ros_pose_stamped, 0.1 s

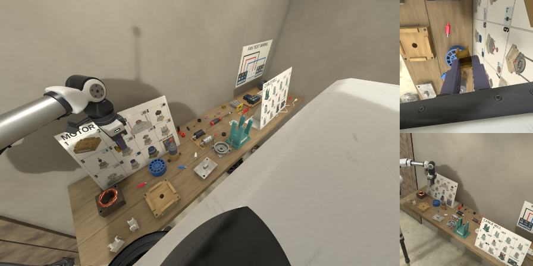R 680 -52 225, 1 0 -100, 98 19 0, 19. Base. Camera 231 -54 608, 54 -48 -69, -66 -75 0
pose: {position: {x: 0.6797, y: -0.0520, z: 0.2247}, orientation: {x: 0.637, y: 0.771, z: 0.001, w: 0.002}}
gripper: {position: 0.0186}
base: {forward: 0.0000, left: 0.0000, turn_left: 0.000}

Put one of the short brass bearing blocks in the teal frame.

pose: {position: {x: 0.6801, y: -0.0523, z: 0.2245}, orientation: {x: 0.637, y: 0.771, z: 0.002, w: 0.002}}
gripper: {position: 0.0103}
base: {forward: -0.0001, left: -0.0392, turn_left: 0.000}
